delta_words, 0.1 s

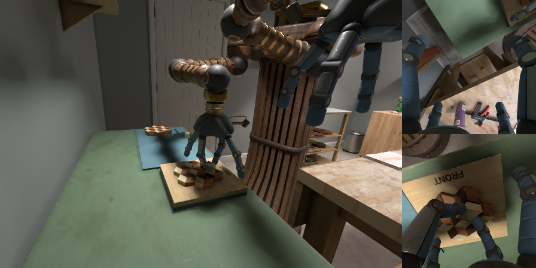R 48 287 586, 0 100 0, -63 0 -78, 23, tips 0 -21 178, 115 0 177, 0 22 178, -116 0 177. L 247 43 313, 0 100 0, -59 0 81, 195, tips 0 110 179, 110 0 179, 0 -110 179, -110 0 179. Base. Camera 377, 1 30 95, 100 -4 0

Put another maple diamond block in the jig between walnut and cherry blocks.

R down 2 close 14t500511494i500500500m500484491r500500500 L tipaway 0 B500500500
